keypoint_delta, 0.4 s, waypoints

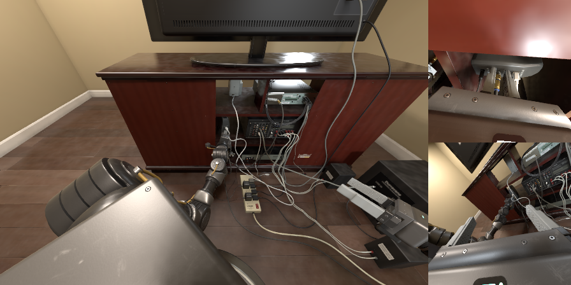R 345 323 198, -51 7 85, 79 43 44, 110. L 69 557 716, 17 9 98, 20 -98 5, 18. Head 45 41. Camera 812, 0 66 75, 100 0 0

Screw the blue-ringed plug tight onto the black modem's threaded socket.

R500500500 L500529500484455495515454504 E501500
